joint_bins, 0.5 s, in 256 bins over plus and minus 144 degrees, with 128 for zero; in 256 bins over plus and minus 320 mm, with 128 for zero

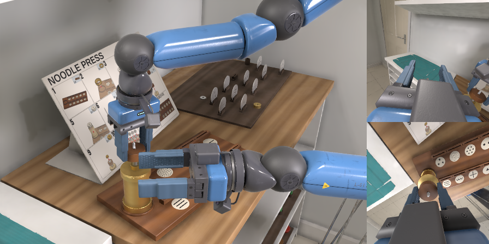R joints -36 56 35 -6 -89 77, 615 141 177, 8 -7 -99, -66 -75 0, 47. L joints 15 -18 117 -3 -9 3, 532 336 270, 96 26 0, 26 -96 0, 63. Torso joints 805. Base. Camera 384 842 670, 15 -85 -50, -98 -18 1

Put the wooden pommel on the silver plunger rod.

128 128 128 128 128 128 169 128 128 128 128 128 128 171 128 128 128 128
